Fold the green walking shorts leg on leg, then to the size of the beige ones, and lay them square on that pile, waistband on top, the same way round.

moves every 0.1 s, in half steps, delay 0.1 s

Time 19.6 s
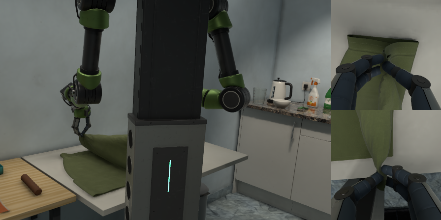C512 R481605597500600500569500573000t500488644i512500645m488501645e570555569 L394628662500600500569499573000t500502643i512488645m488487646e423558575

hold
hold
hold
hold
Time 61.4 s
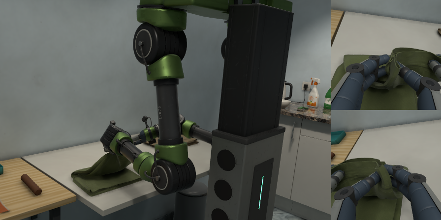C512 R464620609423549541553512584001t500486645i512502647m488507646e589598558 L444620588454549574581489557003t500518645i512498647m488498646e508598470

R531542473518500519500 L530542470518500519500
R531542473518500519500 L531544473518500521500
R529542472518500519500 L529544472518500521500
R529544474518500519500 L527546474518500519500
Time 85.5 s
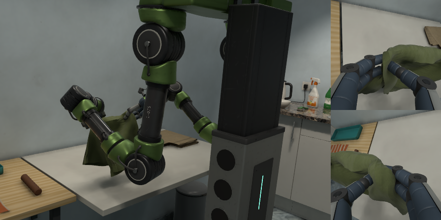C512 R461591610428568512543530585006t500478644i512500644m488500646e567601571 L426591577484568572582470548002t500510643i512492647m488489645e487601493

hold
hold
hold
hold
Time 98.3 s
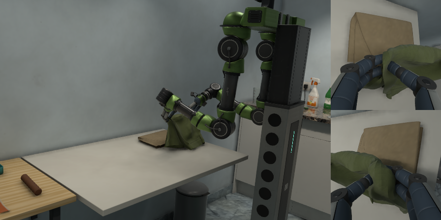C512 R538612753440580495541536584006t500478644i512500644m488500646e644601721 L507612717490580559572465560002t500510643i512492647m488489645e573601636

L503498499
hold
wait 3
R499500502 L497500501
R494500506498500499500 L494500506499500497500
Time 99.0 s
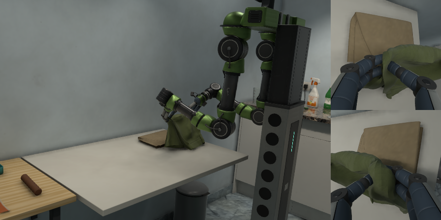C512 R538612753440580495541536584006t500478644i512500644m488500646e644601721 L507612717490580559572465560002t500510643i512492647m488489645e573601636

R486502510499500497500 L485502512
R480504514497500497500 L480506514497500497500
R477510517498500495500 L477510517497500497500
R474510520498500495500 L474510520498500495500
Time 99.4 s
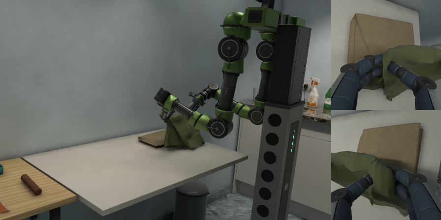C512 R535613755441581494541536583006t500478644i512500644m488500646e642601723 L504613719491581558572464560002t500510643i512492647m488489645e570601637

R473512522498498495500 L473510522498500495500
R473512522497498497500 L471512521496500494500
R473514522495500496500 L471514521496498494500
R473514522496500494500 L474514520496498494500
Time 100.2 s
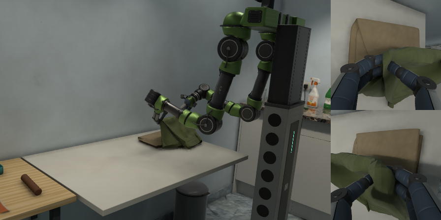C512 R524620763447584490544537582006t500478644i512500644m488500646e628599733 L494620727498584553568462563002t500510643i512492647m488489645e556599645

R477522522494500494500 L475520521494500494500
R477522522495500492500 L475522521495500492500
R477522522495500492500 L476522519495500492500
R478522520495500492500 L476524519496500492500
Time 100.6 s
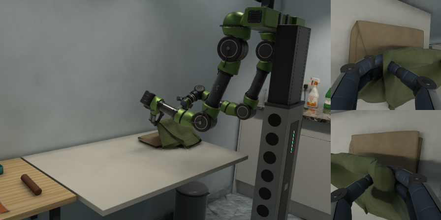C512 R521623767451586486545538581006t500478644i512500644m488500646e624598736 L490623731501586551567462564002t500510643i512492647m488489645e552597648

R478524520494500494500 L478524520494500494500
R479526518494500494500 L479524518494500494500
R479526518495500492500 L479524518494500494500
R479526518495502492500 L479526516495498492500
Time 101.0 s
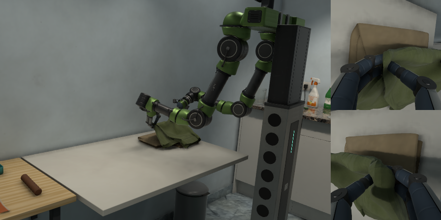C512 R516629771456588483547539579006t500478644i512500644m488500646e617595742 L485629735506588547565461565002t500510643i512492647m488489645e544594653

R481526518495502492500 L481528517493498491500
R481528517493500491500 L481528517493500491500
R481528517493500491500 L481528517493500491500
R481528517493500491500 L481528517493500491500
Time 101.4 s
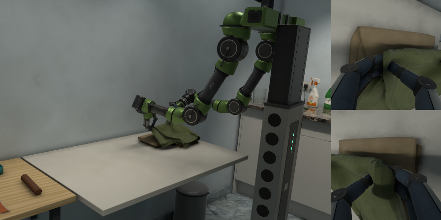C512 R513634773460589479550540577006t500478644i512500644m488500646e613593745 L482634737510589544563460567002t500510643i512492647m488489645e540592656

R481528517495500492500 L481528517493500491500
R484528515495500492500 L482528515495500492500
R484528513495500492500 L484526513495500492500
R487524512494500494500 L487524512494500494500
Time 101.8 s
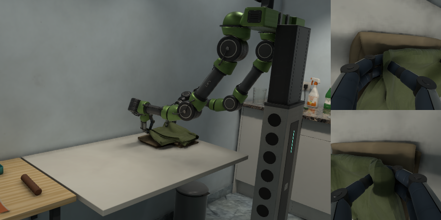C512 R509639776465591476552540576006t500478644i512500644m488500646e607589750 L478639740516590540561459568002t500510643i512492647m488489645e533587660

R490518509496500494500 L490518509496498494500
R494512506 L494514506497498497500
R497506503499500497500
hold
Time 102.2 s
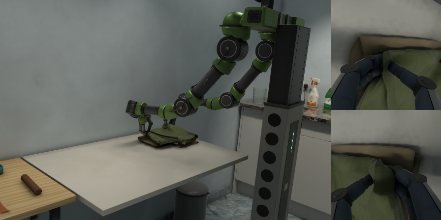C512 R507643778469591473553540575006t500478644i512500644m488500646e602585753 L476643742519591537559459570002t500510643i512492647m488489645e528583663

hold
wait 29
R500500500 L500500500
R500500500498502499500 L497500501498500499500
R497502503 L497502503499500497500
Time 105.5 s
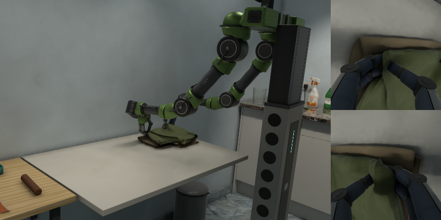C512 R507643778469591473553540575006t500478644i512500644m488500646e601585754 L476643742519591537559459570002t500510643i512492647m488489645e528583664

R496502505497500497500 L496502505497500497500
R494504506497500497500m500477486 L494504504497500497500
R494504506498500495500 L494504506497500497500
R494506504498500495500 L494506506498500495500
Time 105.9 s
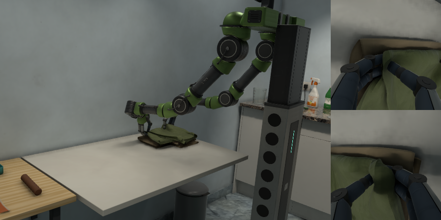C512 R506644779470591471554541574005t500478644i512500644m488500646e600583756 L475644743520591536558460571002t500510643i512492647m488489645e526581665

R494506504498500495500 L494506506498500495500
R494506504495500496500 L494504506496500494500
R494506504495500496500 L496504505
R494504504497500497500 L496504505497500497500
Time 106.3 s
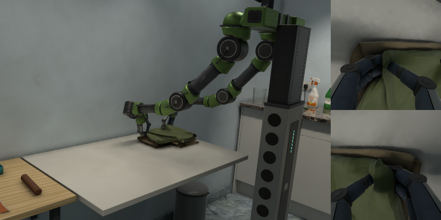C512 R505645780473591470555540573005t500478644i512500644m488500646e596580758 L474645744523591534557459571002t500510643i512492647m488489645e521577668

hold
R499500502
hold
hold
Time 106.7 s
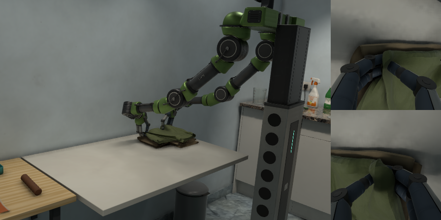C512 R504646781475591468556541572005t500478644i512500644m488500646e594577760 L473646744525591532557459572002t500510643i512492647m488489645e519574670

hold
hold
R502498501509500493500 L501498498489498507500
R502496501516500487500t500522491i500489494m500485491 L499496497483498513500t500482490i500516491m500514493
R504496501519500483500t500504498i500512501m500511499 L499496496480500514500t500504499i500494498m500494499
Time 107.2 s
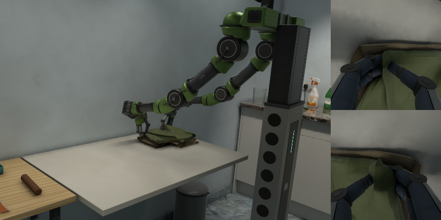C512 R504646781477593471557537573006t500478644i512501644m488500646e594577760 L473646744523593530557463573002t500510643i512492647m488489645e519574670

R506496502517500487500t500485502i500533503m500533501 L500496494485500512500t500526502i500475500m500475501
R507498505514500490500t500479502i500537501m500538500 L498496493488500510500t500532503i500473501m500471502
R507498505511500493500t500477502i500533500m500533500 L498498495488500509500t500530502i500472500m500475501
R507496505508500495500t500485500i500518499 L498498495491500507500t500513501i500485500m500482500
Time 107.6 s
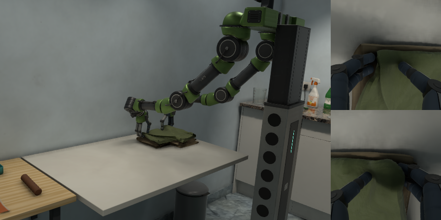C512 R505645782484597480559525576051t500463645i512532647m488530647e593578757 L472645743516597521559474576050t500535646i512469647m488468647e523576670

R507498505506500494500t500494500i500511499m500513499 L498498493492500505500t500503500i500493500m500487500
R505498504506500496500t500499500m500508499 L499498491494500504500i500499500m500490500
R505498504506500496500t500503500i500499500 L499498491494500504500
R506496502506500496500t500504500i500496501m500502500 L498498493t500499500
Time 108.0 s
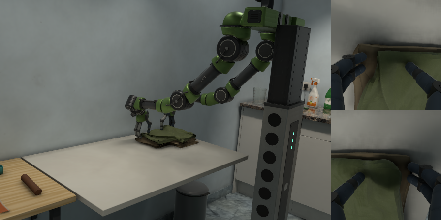C512 R506645783488598484560520577075t500454646i512545646m488546646e593578757 L471645742513598516560480577069t500543646i512459647m488456647e523577671

R508496503506500496500m500497501 L496496492496500505500m500497500
R508498503m500495501 L496496492497500503500
R507498505503500497500i500499500 L496496492495500502500m500501500
R507498505503500497500m500497500 L498498493495500502500m500504500
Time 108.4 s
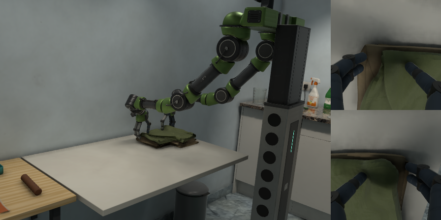C512 R507645784490599487560517578068t500457645i512541647m488543646e594579756 L471645741510599514560483578069t500543646i512459647m488453647e524577671

R507498505503500497500 L498498493497500503500m500505500
R507498505 L498498493497500503500m500504500
R507498505503500499500t500501500 L498496493
R507496505503500499500 L498496493497500503500
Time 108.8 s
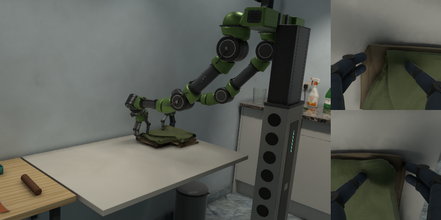C512 R507645785491599488561515578067t500457645i512541647m488542646e594579756 L470645740509599511561486578067t500543646i512459647m488458647e524577671

R507496505503500497500 L498496493
R505498504503500499500
hold
Rt500502500
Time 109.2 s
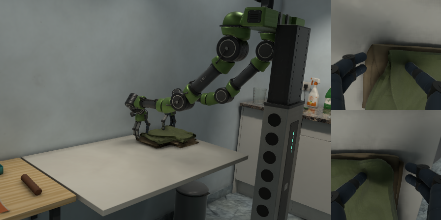C512 R508645786492599490561513578067t500457646i512541647m488542646e594579756 L469645739508599510561487578067t500543646i512459647m488459647e524578670

R503498499
hold
hold
hold
hold
hold
hold
hold
hold
hold
Rt500502500
hold
hold
hold
hold
hold
hold
hold
hold
Rt500501500
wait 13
Rt500500499
hold
hold
Rt500501500
hold
Rt500501501
hold
hold
R503488499 L501488498
R503478499 L503478499
R503470499 L503470499
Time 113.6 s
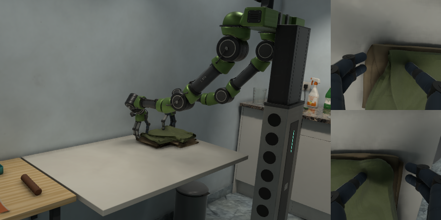C512 R508644786492599490561513578067t500458646i512541647m488542646e594579756 L469644739508599510561487578067t500543646i512459647m488459647e524578670

R503470499 L503468499
R503476499 L503476499
hold
hold
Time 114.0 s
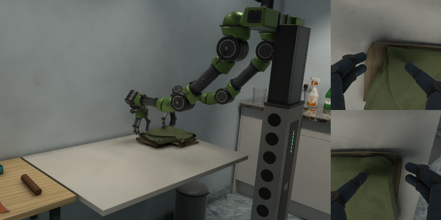C512 R508639786492599490561513578066t500458646i512541647m488542646e594580756 L469639739508599510561487578067t500542646i512459647m488459647e525578670

hold
R503492499t500495500i500504500m500504500 L501492498t500504500i500495500m500496500
R503484499502500501500t500487500i500513500m500512500 L501484498501500503500t500513500i500487500m500487500
R503472499503500503500t500480500i500520500m500520500 L501472496t500520500i500479500m500480500
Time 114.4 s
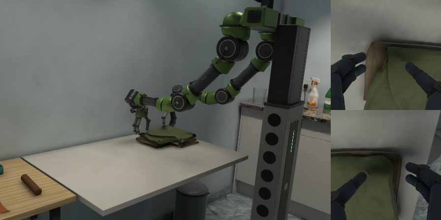C512 R508639786492599490561513578071t500456646i512543647m488543646e594580756 L469639739508599510561487578071t500545646i512456647m488457647e525578670

R504464499t500477500i500525500m500523500 L502464494503500503500t500525499i500475499m500477500
R506454500502500505500t500481500i500521500m500521500 L502454494503500503500t500521499i500479499m500484500
R508448501502500505500t500488499i500513499 L502450494504500506500t500512499m500488499
R508446501504500506500t500493499 L502446494504500506500t500505500m500493500
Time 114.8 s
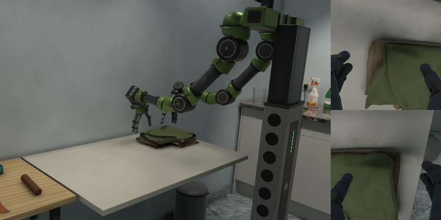C512 R509632786490599492560513579125t500429646i512572647m488571647e596581755 L469632739506599512561487578126t500573645i512428646m488432647e526580669

R509446499506500506500 L503444492504500506500
R509444499506500506500 L502444490506500506500
R509444499505500508500 L502444490505500508500
R511444500505500508500 L503446491507500509500
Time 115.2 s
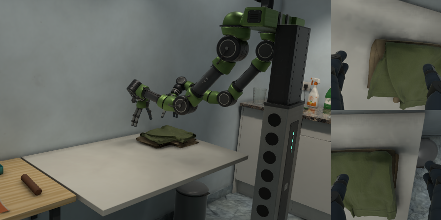C512 R510623786486599495560512579126t500424645i512574647m488574647e598583753 L469623737501599515562487578126t500575645i512426646m488426647e528582667

R511446500505500508500 L503446491505500508500
R511450498506500506500 L503450491505500508500
R511456498506500506500 L503456491506500506500
R509466499504500506500 L505466493
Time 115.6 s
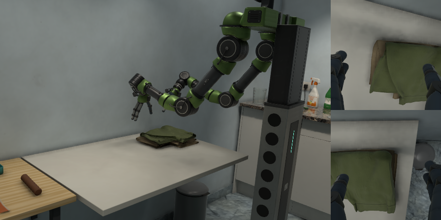C512 R511613786481598499559512580126t500424645i512574647m488574647e600584753 L469613736496598519562488577126t500575646i512426646m488426647e529583665

R507474498 L505474493503500503500
R504486499501500503500 L501484496
R503492499
hold
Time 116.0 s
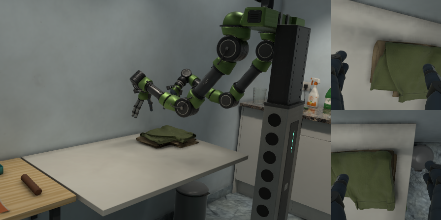C512 R512609786479598501559512580126t500424645i512574647m488574647e601585752 L469609735494598520562488577126t500575646i512426646m488426647e530584665

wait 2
R508494495501500503500 L508492495501500503500
R517488489505500504500 L517486489504500506500
R526480480507500509500 L530480481507500509500
R536472473509500512500 L539474474509500512500
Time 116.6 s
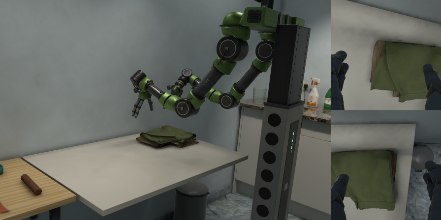C512 R513608785477597502559512580126t500424645i512574647m488574647e603587750 L470608734492597522563488577126t500575646i512426646m488426647e532586663

R545468465510500514500 L548468467512500515500
R552464462513500516500 L554464464513500517500
R556466459513500517500 L557464461513500517500
R556466457515500518500 L559466462513502517500
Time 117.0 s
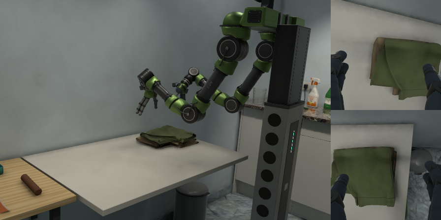C512 R520603780470595508558512581126t500424645i512574647m488574647e610592745 L477603730484595528563488576126t500575646i512426646m488426647e539591658

R556468457513500517500 L559468460513502517500
R556470457515500518500 L559470460515500518500
R557472455515500518500 L560472458515500518500
R557474455515500518500 L562474459515500518500
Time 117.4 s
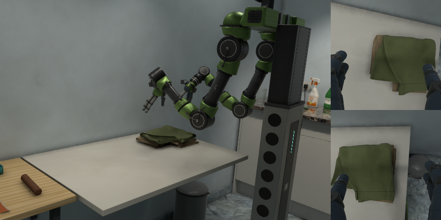C512 R529597773459590516557511581126t500424645i512574647m488574647e621597737 L487597723474590536565489575126t500575646i512426646m488426647e551597650

R558474453513500517500 L562474459515500518500
R557476455512500519500 L561476461513500517500
R554480458513500517500 L556478463513500517500
R550484463512500515500 L551482465512500515500
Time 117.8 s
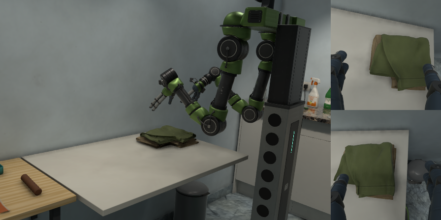C512 R539593765449583524556510582126t500424645i512574647m488574647e634600728 L497593716464583544566490574126t500575646i512426646m488426647e564600641

R538486471509500512500 L540488472509500512500
R527490478507500509500 L531492479505500508500
R515494488 L517496489
hold
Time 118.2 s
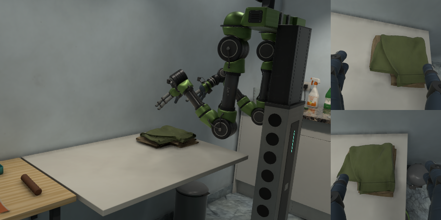C512 R546590760443577529555510583126t500424645i512574647m488574647e645601720 L505590710458577548567491574126t500575646i512426646m488426647e575601635

L503498499502500501500
hold
hold
hold
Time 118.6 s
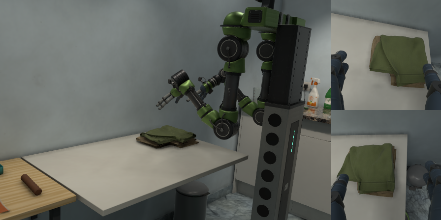C512 R547590759442576530555509583126t500424645i512574647m488574647e646601720 L506590710457576549567490573126t500575646i512426646m488426647e576601634

hold
hold
hold
hold
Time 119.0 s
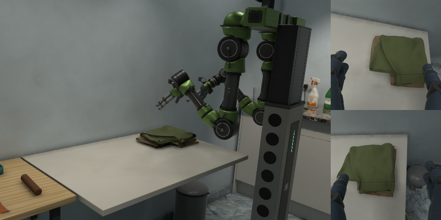C512 R547590759442576530555509583126t500424645i512574647m488574647e646601720 L506590710457576549567490573126t500575646i512426646m488426647e577601634

hold
hold
hold
hold
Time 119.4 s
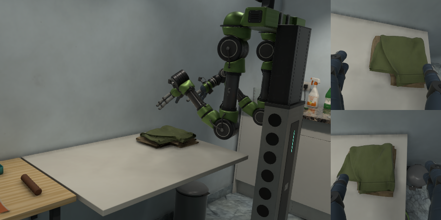C512 R547590759442576530555509583126t500424645i512574647m488574647e646601720 L506590710457576549567490573126t500575646i512426646m488426647e576601634

hold
hold
hold
hold
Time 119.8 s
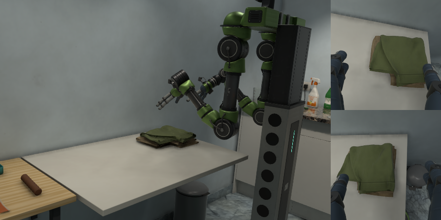C512 R547590759442576530555509583126t500424645i512574647m488574647e646601720 L506590710457576549567490574126t500575646i512426646m488426647e576601634

done
